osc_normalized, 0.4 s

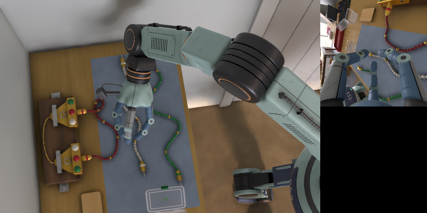R 468 -186 69, 23 76 -61, -17 -59 -79, 26, tips 0 -21 147, 18 10 146, -19 11 147. Base. Camera 429 124 1299, -4 -29 -96, -99 10 1

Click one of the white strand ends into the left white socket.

[-0.087, 0.139, -0.085, -0.055, -0.002, 0.487, 0.63, 0.000, 0.000, 0.000, 0.000, 0.000, 0.000, 0.000, 0.000, 0.000, 0.000, 0.000, 0.000]
